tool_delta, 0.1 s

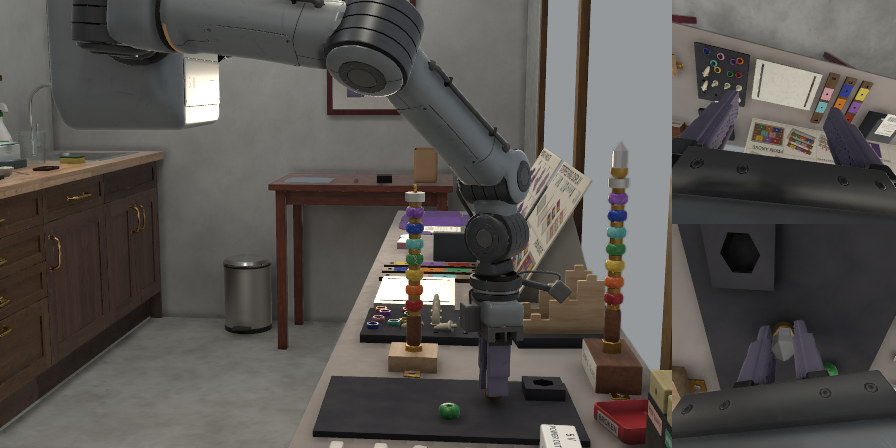R 216 405 1157, 0 100 0, 13 0 -99, 23. L 40 8 1782, 0 100 0, 9 0 100, 94. Base. Camera 1242, 0 15 99, 100 0 0

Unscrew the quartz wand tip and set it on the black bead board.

R500500507500500500477 L500500500 B500500500
